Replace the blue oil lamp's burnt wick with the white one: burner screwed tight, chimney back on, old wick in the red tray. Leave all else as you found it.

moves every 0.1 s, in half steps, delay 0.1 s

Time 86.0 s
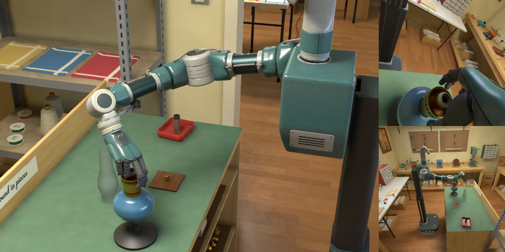C529 R458714568500600499571499429072t515503624i524591625m506591626r490540566l479539559e507656624

R500498500504436500500
R500498502504464502500
hold
hold
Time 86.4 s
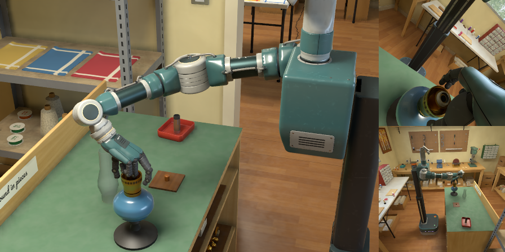C529 R458714567501600499596499470072t515503624i524591625m506591626r490540566l479539559e503654609

hold
hold
hold
R504498498t500505500i500495500m500495500
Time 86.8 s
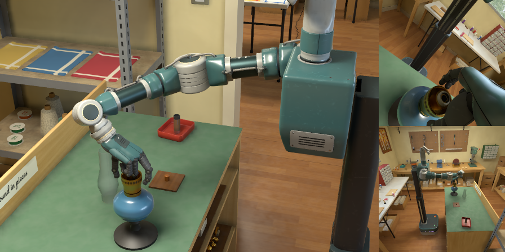C529 R458714568500600500596500471072t515503624i524591625m506591626r490540566l479539559e503654608

hold
Rt500505500i500495500m500495500
Rt500505500i500495500m500495500
Rt500505500i500495500m500495500
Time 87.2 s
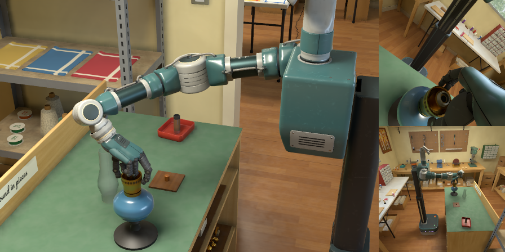C529 R458714568500600500596500471062t515508624i524585625m506586626r490540566l479539559e503654609

Rt500505500i500495500m501495500
Rt500499500i500495500m501495500
Ri499500500m500495500
Rt500503500i500499500m500498499
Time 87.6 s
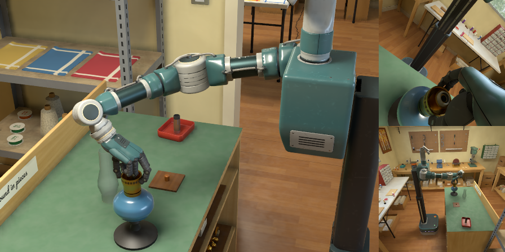C529 R458714568500600500596500471055t515510624i524581625m507580626r490540566l479539559e503654609

Rt500512499i499495499m500495498r500500498l500500499
Rt501520498i499491499m500492498r500500497l500500497
Rt501521497i499490499m500490498
R502500498500512500500t501521497i499489499m499488498r500500497l501500497
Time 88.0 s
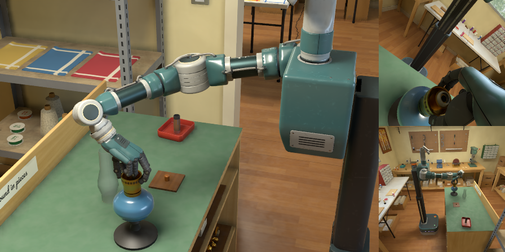C529 R458714568500600500596500471052t515512624i524580625m506579625r490540564l479539557e503654609

R504502498500534500500r500500497
R504504498500562502500l501501498e513508561
R502504500500588502500r500500497l500500498
R502506500500604502500e535516605
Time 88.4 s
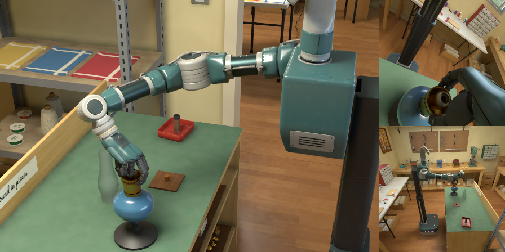C529 R458714568500600500581501441051t515512624i524579625m506578625r490540560l479540555e504655616

R502506500500610500500t502522497m500490498r500501497l500500498
R504506500498610500500e549506602
R504506498500606502500
R504506498500598502500r500501499l500501499e538470571
